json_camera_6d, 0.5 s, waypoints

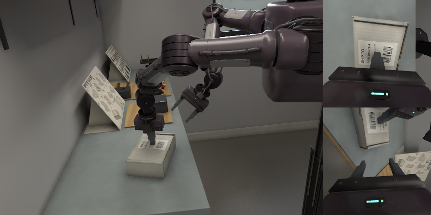R 82 27 1142, -60 67 43, -77 -63 -9, 70. L -37 140 1083, 12 84 53, 97 1 -24, 0. Base. Camera 1476, -8 -92 -38
{"right": {"position": [0.082, 0.027, 1.142], "rotation": [-0.217, 0.386, -0.897, -0.771, -0.631, -0.086], "gripper": 0.070}, "left": {"position": [-0.037, 0.140, 1.083], "rotation": [0.211, -0.540, 0.815, 0.970, 0.014, -0.242], "gripper": 0.000}, "base": [0.000, 0.000, 0.000]}

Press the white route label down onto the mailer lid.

{"right": {"position": [0.083, 0.027, 1.142], "rotation": [-0.217, 0.386, -0.897, -0.771, -0.631, -0.085], "gripper": 0.070}, "left": {"position": [-0.001, 0.134, 1.071], "rotation": [0.210, -0.541, 0.814, 0.970, 0.011, -0.243], "gripper": 0.001}, "base": [0.000, 0.000, 0.000]}
